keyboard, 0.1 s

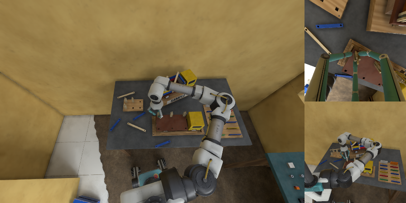R 35 893 400, 6 100 -1, 100 -5 1, 24, tips 0 -18 199, 17 9 199, -16 9 199. Base. Camera 1810, 0 87 49, 100 0 0

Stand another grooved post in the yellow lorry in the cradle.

> a1 r12 w1
